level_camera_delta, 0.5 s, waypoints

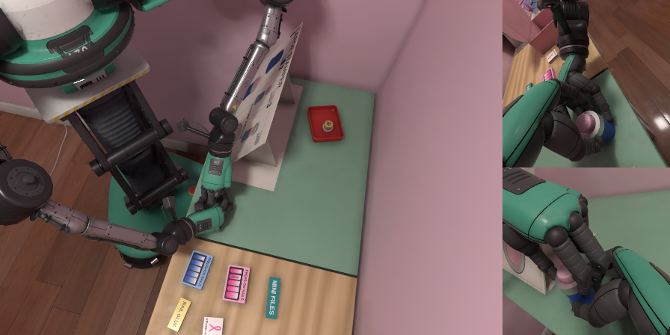R -93 920 374, 2 60 80, 100 0 -2, 31, tips 16 23 124, 24 69 125, 6 69 125, -10 43 56, -22 41 51. L -94 882 382, -1 100 0, 19 0 98, 38, tips 18 -18 124, 24 -70 125, 6 -72 125, -10 -41 57, -22 -41 51. Base. Camera 939, 1 89 46, 100 -2 0

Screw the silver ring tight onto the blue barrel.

R500503500500501500485t501529491i497483495m500487495r500500500l501499501 L502498500502424500509t499504500i500494500m500495500r500500500l500500500 B500500500
